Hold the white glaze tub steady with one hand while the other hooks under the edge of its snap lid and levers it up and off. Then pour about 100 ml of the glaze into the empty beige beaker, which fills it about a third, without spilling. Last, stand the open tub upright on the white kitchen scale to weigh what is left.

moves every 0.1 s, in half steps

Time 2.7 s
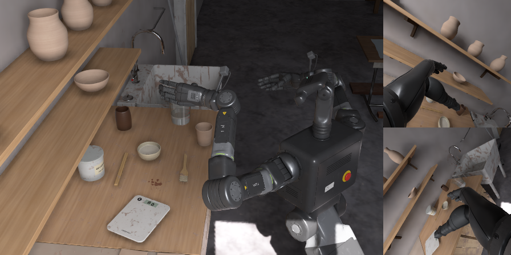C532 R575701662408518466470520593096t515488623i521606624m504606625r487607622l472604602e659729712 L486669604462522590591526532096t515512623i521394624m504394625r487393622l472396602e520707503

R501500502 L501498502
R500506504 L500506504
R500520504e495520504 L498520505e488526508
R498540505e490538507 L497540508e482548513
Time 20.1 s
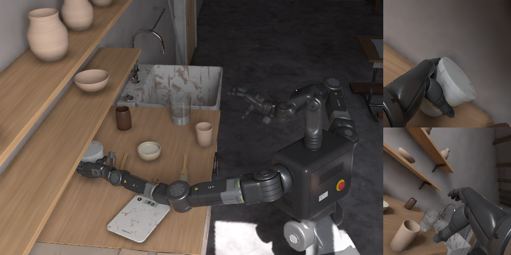C532 R548743697428553545455415529096t515480619i521607624m504607625r487607621l472603603e659735714 L383782654472510596596500528096t499519617i529391619m501393620r479396618l456402604e486772574

Rt500508504 L542446501501512502500
Rt500506503 L562452507501518502500
R504500498t500504502l500503498 L583464509501522502500
R498500496i500499500 L603468516502524504500
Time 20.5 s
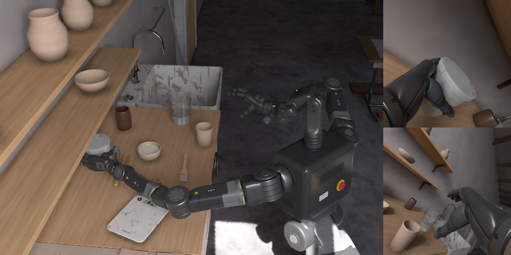C532 R548743696428553545455415529096t515487623i521604625m504604625r487605621l472604602e659735714 L394773656483509598599501517096t499520617i529390619m501393620r479396618l456402604e486770561

R492502488t500503501i500500501l500499501 L617472516502526504500
R485502480500502500500l500498502 L621474516502526505500e511506436
R478504470 L621474516502526505500e511500445
R470506463500502500500 L617478518502526504500
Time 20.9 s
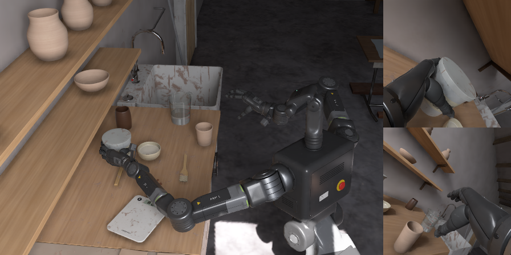C532 R544744693429553546455415529096t515490624i521603625m504604625r487605621l472603603e652735714 L418769659499508600600504500096t499520617i529390619m501393620r479396618l456402604e488773548

R463510457500504500500e420490492 L617478518502528504500
R457512453e409488483 L620480519502528504500
R456510450501504502500 L617484518503528503500
R455510448501504502500 L617490518503530503500
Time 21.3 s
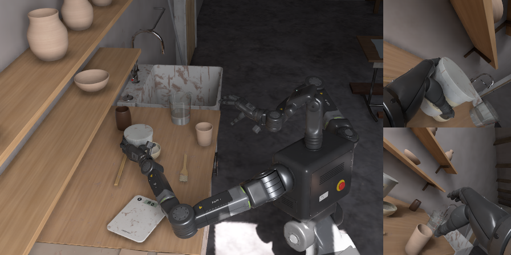C532 R537746685430553547456415530096t515490624i521603625m504604625r487605621l472602604e635733711 L438766662515507599599505485096t499520617i529390619m501393620r479396618l456402604e490772541

R455510448500504500500 L616496519501532502500
R456510450502504499500e415498466 L616500519501532502500
R456510450502504499500e417500460 L616504521501532502500
R455510448500504500500e420504459 L616508521501530502500
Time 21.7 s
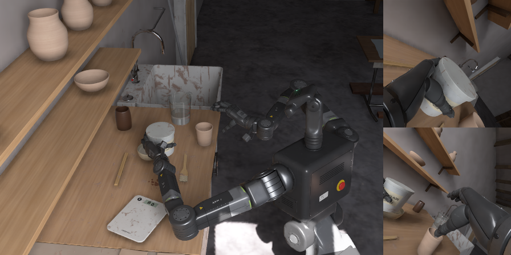C532 R525749674431553550457415531096t515490624i521603625m504604625r487605621l472602604e618734704 L465767667538506592592506461096t499520617i529390619m501393620r479396618l456402604e491771538

R458510449498504501500e427506458 L615506521500530500500
R462510453501504502500e436506460 L615506521500532500500
R467508460e445506461 L605506519501530502500
R473504468500502500500e457508467 L588506516501524502500
